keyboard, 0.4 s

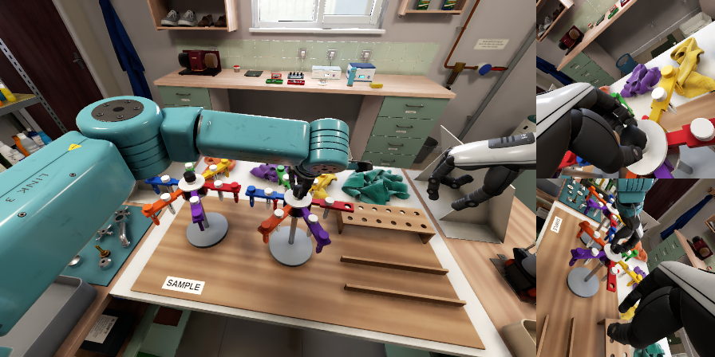R 322 260 246, 0 100 0, -76 0 65, 9, tips 15 29 124, 15 64 125, 6 43 74. L 80 355 368, 0 100 2, 23 1 -97, 21, tips 13 -29 124, 25 -65 125, 6 -64 125. Base. Head 8 41. Camera 631, 0 65 76, 100 0 0

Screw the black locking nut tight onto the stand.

R> x1 L> a3 f4 s4 x15 thumb 0 -2 -1 index -1 2 0 middle 0 1 -1
